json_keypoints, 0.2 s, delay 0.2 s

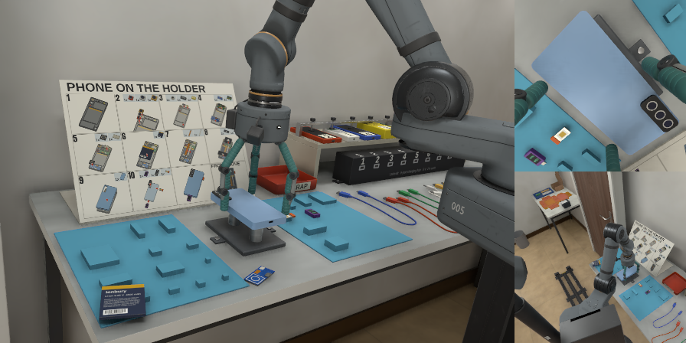R 357 -333 63, 1 0 -100, 96 27 1, 120. Base. Camera 647 439 390, -34 -89 -30, -94 32 10
{"arm": {"points": [356.3, -333.4, 182.9, 289.8, -351.5, 62.2, 425.1, -314.3, 63.6]}, "base": [0.0, 0.0, 0.000]}

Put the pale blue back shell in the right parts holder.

{"arm": {"points": [356.3, -333.4, 182.9, 300.3, -348.5, 62.3, 414.4, -317.2, 63.5]}, "base": [0.1, 0.0, 0.000]}
